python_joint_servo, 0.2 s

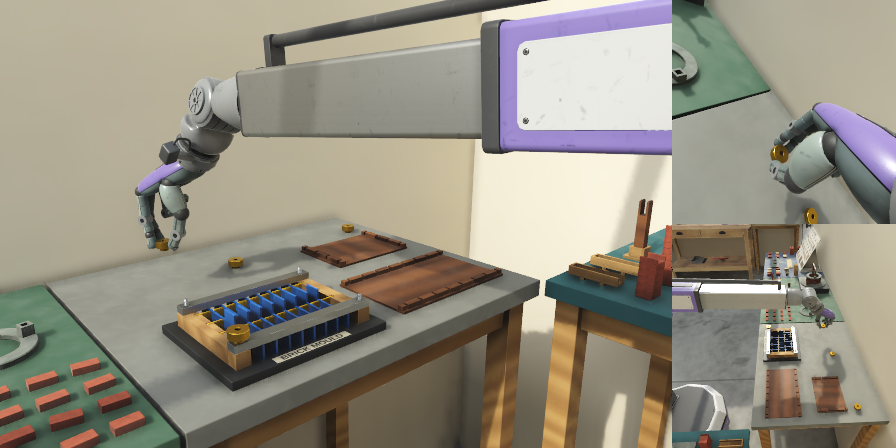R joints -13 86 317 14 -51 -24, 915 244 81, 0 0 -100, 86 51 0, 18, tips 15 31 121, 24 64 123, 6 65 123, -8 28 64, -17 31 56. Torso joints 697. Base. Camera 68 440 337, 83 -49 -27, -51 -86 -1
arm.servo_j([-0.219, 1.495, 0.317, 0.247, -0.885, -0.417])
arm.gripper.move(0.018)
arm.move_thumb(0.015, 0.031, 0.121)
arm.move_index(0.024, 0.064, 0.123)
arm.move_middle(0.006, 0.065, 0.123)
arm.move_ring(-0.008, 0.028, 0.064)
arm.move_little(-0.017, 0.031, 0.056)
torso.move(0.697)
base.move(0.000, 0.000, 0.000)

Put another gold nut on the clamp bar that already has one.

arm.servo_j([-0.210, 1.495, 0.312, 0.283, -0.900, -0.482])
arm.gripper.move(0.003)
arm.move_thumb(0.017, 0.045, 0.117)
arm.move_index(0.023, 0.056, 0.121)
arm.move_middle(0.006, 0.059, 0.121)
arm.move_ring(-0.008, 0.028, 0.063)
arm.move_little(-0.016, 0.031, 0.057)
